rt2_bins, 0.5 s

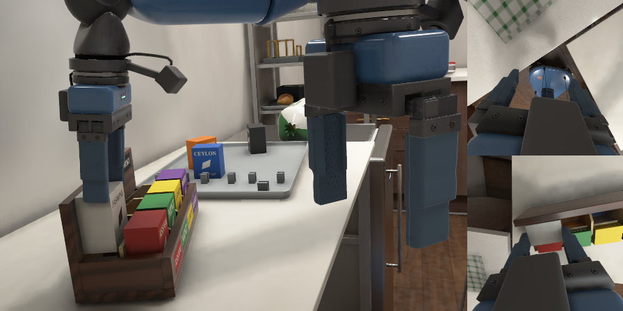R 710 -156 136, 10 -5 -99, -44 -90 0, 61. L 562 156 165, 0 0 -100, 0 -100 0, 94. Base. Camera 787 418 287, -39 -89 -23, -90 42 -8

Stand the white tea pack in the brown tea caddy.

0 127 128 97 128 128 128 96 128 128 128 128 128 128 0 128 128 128
